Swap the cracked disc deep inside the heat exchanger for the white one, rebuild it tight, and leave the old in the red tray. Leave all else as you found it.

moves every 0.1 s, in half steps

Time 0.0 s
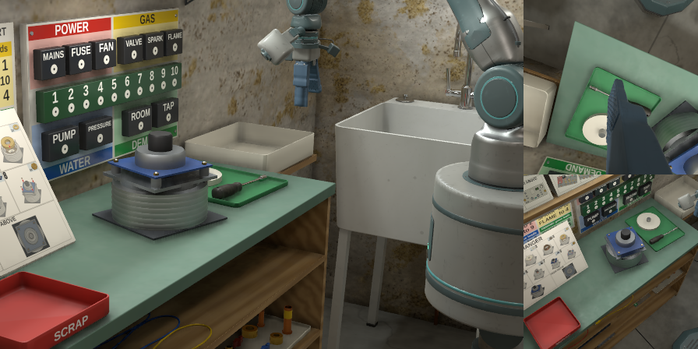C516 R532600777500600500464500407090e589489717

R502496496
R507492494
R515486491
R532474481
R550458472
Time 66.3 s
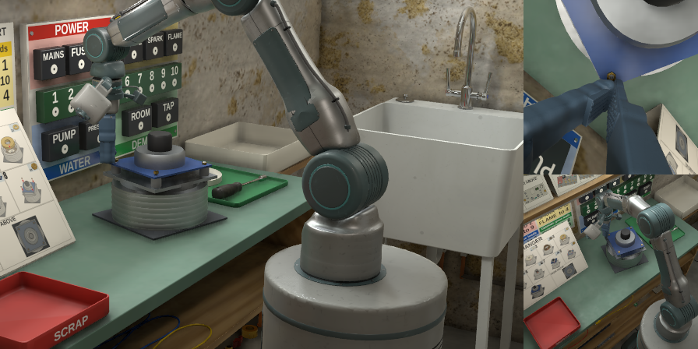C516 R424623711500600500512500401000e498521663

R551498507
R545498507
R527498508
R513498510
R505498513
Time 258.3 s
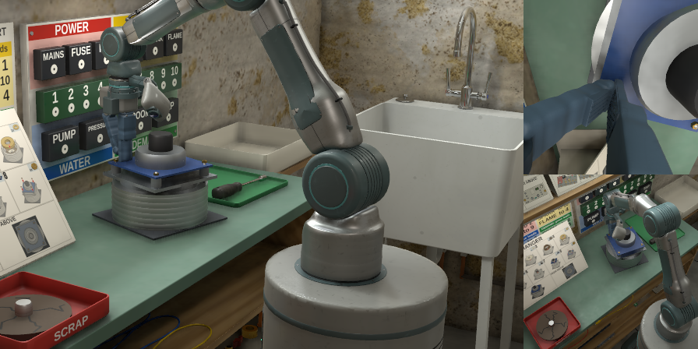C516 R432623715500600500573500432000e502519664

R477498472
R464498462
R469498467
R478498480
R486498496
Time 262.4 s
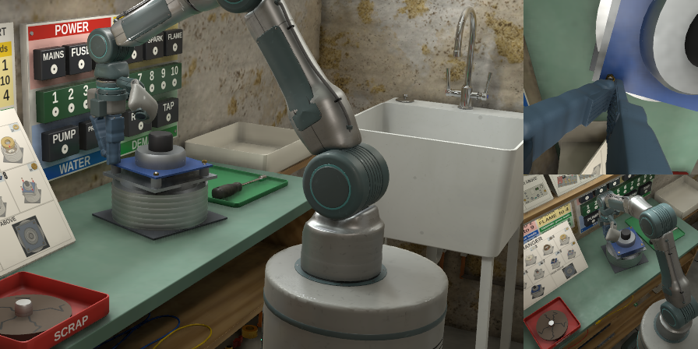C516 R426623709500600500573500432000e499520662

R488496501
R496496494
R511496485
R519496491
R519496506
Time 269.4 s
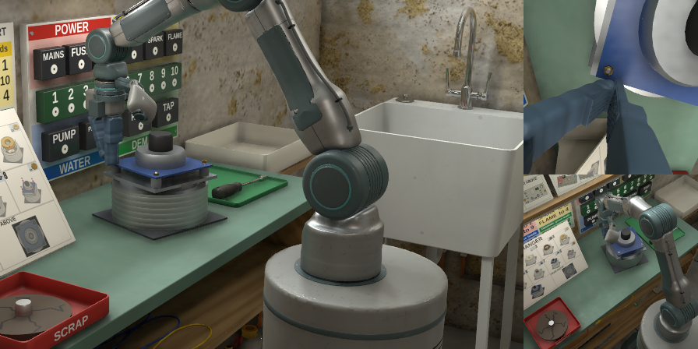C516 R426623707500600500575500434000e500519661

R516498503500448500500
R518496504500438500500
R516496503500442500500
R512498503501456498500
R508498508501476498500
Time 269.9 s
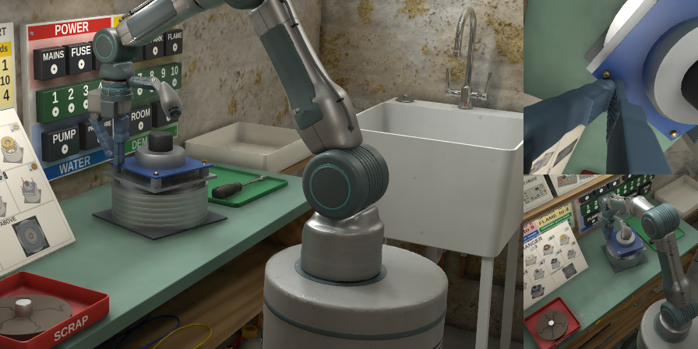C516 R430623708500600499597500474000e502518661

R502498510
R494496508
R489498500
R490498493
R492498488
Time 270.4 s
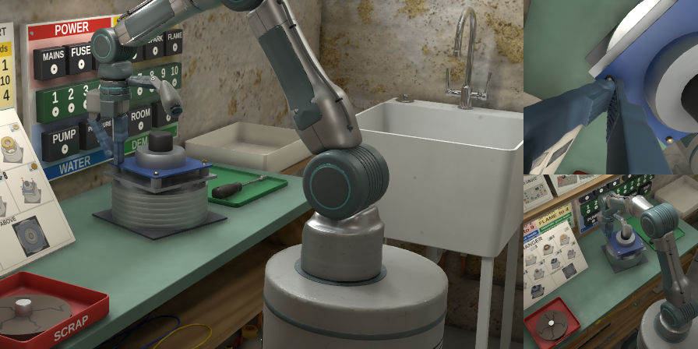C516 R429623709501600500597499478000e501519662

R489498491501500503500
R487498494
R499498493
R510496491
R515496500
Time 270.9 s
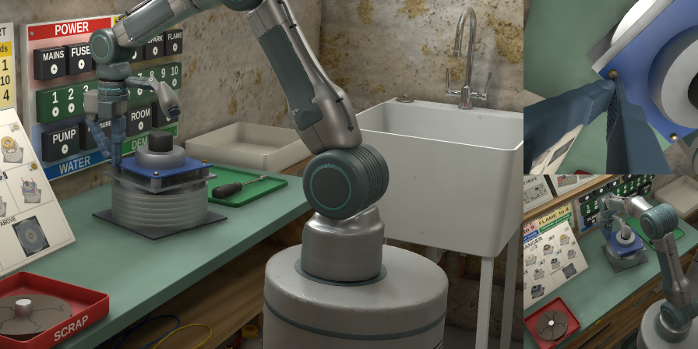C516 R428623708500600500597500477000e501519661

R514496513
R501498513
R491498505
R490498493
R491496490
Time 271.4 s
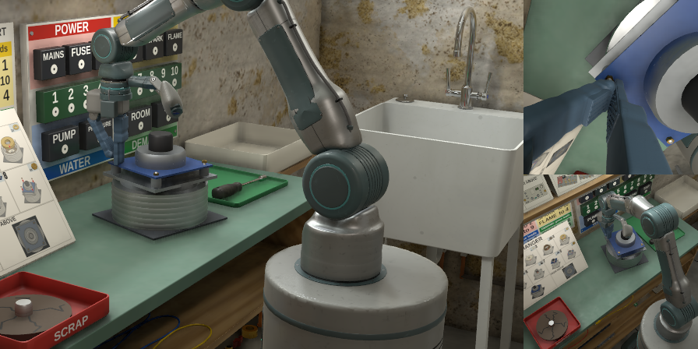C516 R429623709500600500597500477000e501519662

R487496490
R485498494
R499498493
R511498490
R518496488
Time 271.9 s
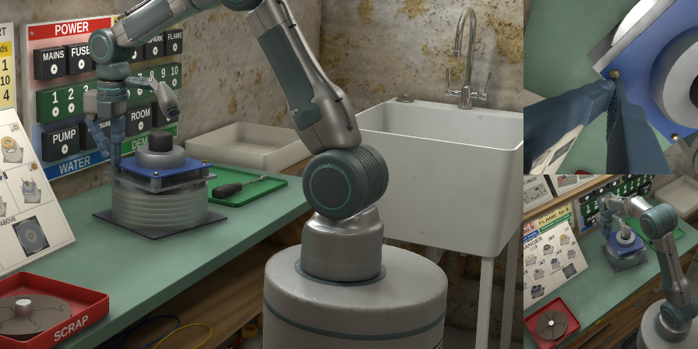C516 R428623707500600500597500477000e501519661

hold
R503498497
hold
hold
R503488499
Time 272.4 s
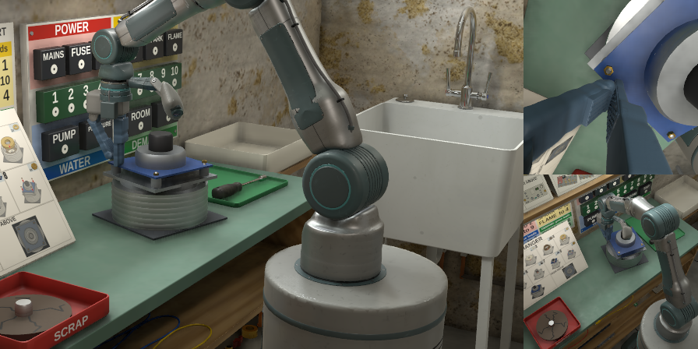C516 R429623706500600500597500478000e502518660

R504478502500504500500
R508478517500522500500
R513486534500546500500
R522492554500570500500
R528494565500586500500
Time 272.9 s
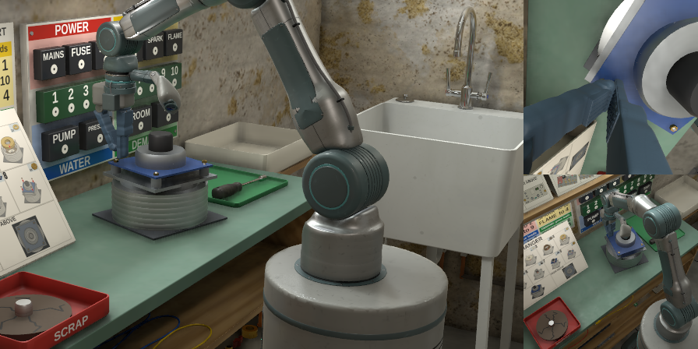C516 R431620713500600500587500451000e503518662

R533496569500592500500
R533496569500594500500
R536498566500594500500
R537498565502594501500
R537500560502588501500
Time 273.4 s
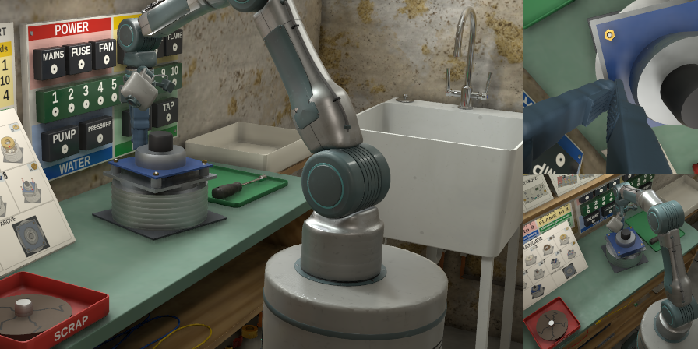C516 R439619729500600499531499405000e505521671

R533500554502578501500
R527502538500558500500
R518500523500538500500
R508496508502518501500
R502496501
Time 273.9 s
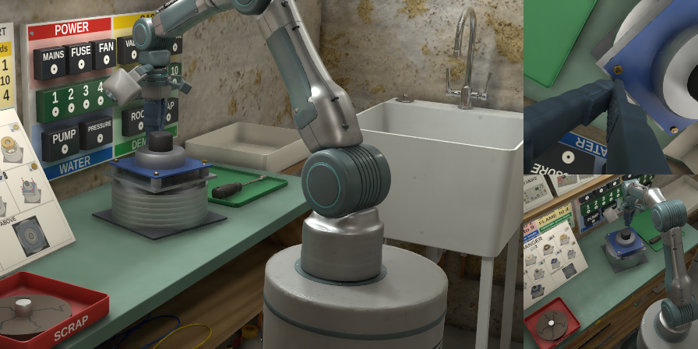C516 R445620740500600499477499403000e507522675

hold
hold
R505508498
R507518499
R510516498
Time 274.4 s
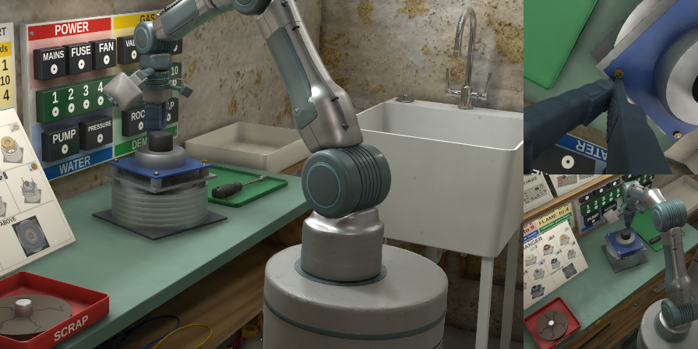C516 R446623740500600500478500403000e506522675

R510504498
R511496505
R511496514
R519498522
R527498523
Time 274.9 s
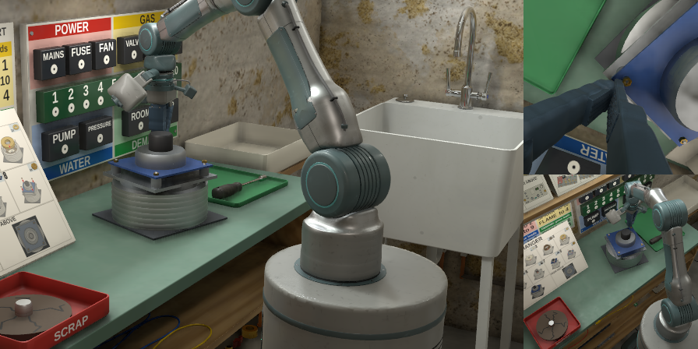C516 R449623743500600500477500403000e507523677

R539496511
R546498494
R537496477
R521498468
R506496468
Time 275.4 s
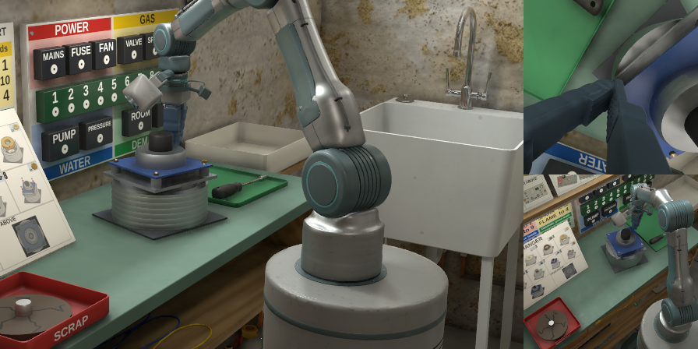C516 R457623740500600500478500403000e512519674

R500498471
R494498473
R490496478
R488496488
R479496497
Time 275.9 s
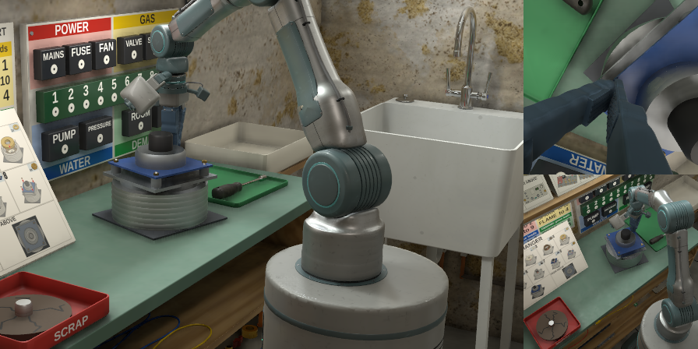C516 R456623736500600500478500403000e512518671

R464496506
R450496513
R458498512
R474498508
R491496509
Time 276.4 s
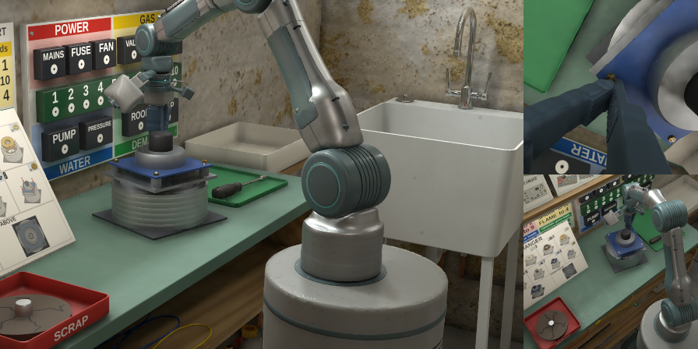C516 R447623738500600500478500403000e507521674

R499496513
R505498518
R511498525
R519496526
R529498524
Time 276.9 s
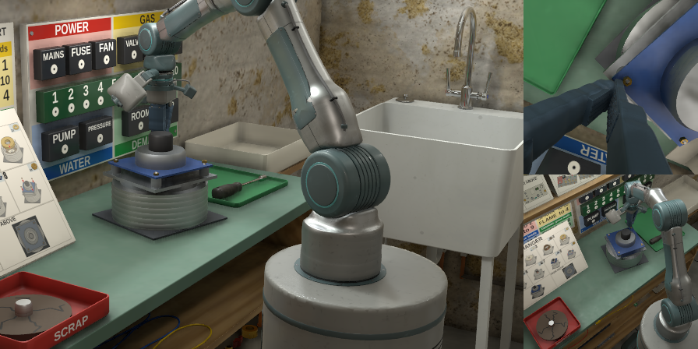C516 R449623743500600500478500403000e507523677

R540496509
R544496493
R537496477
R521498468
R506498468
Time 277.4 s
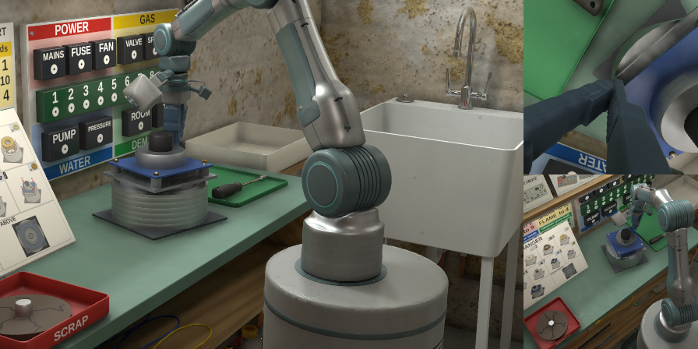C516 R457623740500600500478500403000e512519674

R500498471
R493498475
R491496481
R488496488
R482498496
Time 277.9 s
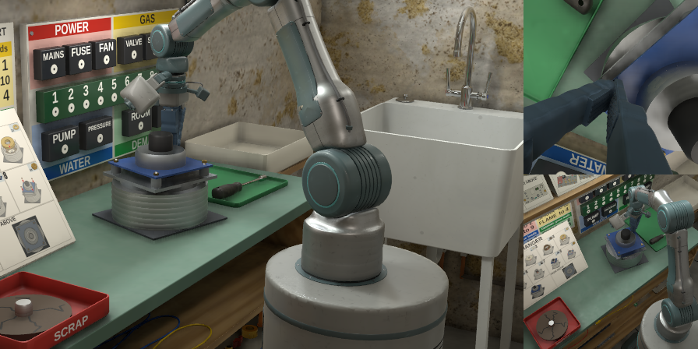C516 R456623736500600500478500403000e512518671

R464498506
R451498511
R458496510
R476496509
R491496509
